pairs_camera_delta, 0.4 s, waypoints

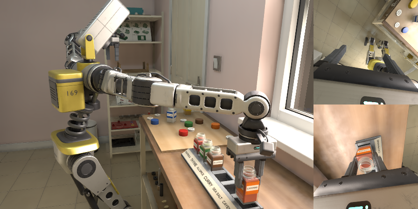R 240 202 630, 1 97 25, -98 6 -20, 44. L -266 -278 1431, 0 97 25, 58 20 -79, 110. Base. Camera 452, 0 -97 -25

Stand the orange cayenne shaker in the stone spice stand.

R: position x=+0 y=+5 z=+3 grip=-10 | L: position x=+0 y=+0 z=+0 | base forward=+0 left=+0 turn_left=+0.0
